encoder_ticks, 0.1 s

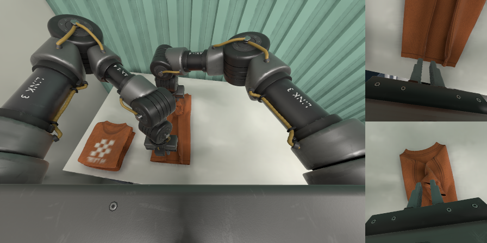R joints 90 -11 -105 69 -77 -18 -5, 593 42 94, 39 -8 -92, -8 -100 5, 20. L joints 94 3 -112 135 -70 -12 34, 309 75 81, 0 -2 -100, -8 -100 2, 18. Torso joints 741. Base. Head 0 58. Camera 119 0 622, 53 0 -85, 0 -100 0
3068,1919,852,2833,1176,1840,1996,20,3122,2080,777,3581,1248,1909,2440,18,741,0,0,2048,2050,2707

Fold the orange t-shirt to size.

3085,1931,838,2858,1187,1867,2009,20,3148,2094,791,3599,1246,1938,2445,18,739,0,0,2048,2050,2707
